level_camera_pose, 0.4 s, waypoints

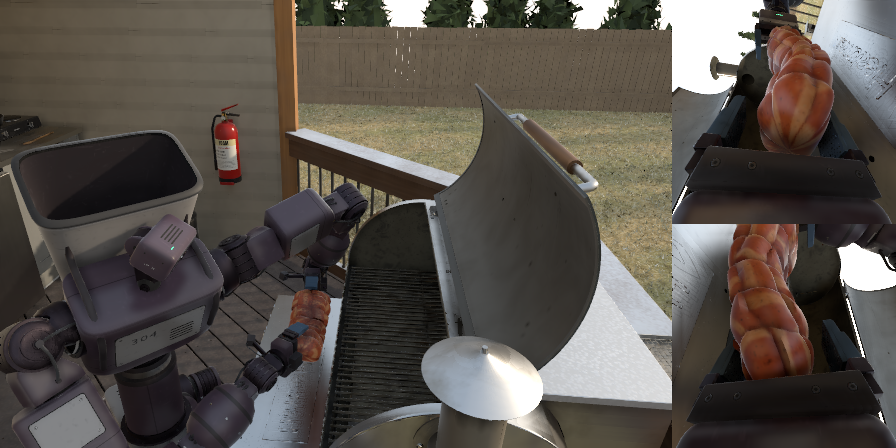R -95 872 1067, 51 10 85, 5 -100 8, 85. L -73 873 1282, -1 7 -100, 0 100 7, 86. Camera 1728, 0 43 90, 100 -1 0
R476718517551510585505400508085 L482718571499507400500600507086

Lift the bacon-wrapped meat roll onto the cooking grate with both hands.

R480700509553516584509401513081 L487700562497510401500599510081
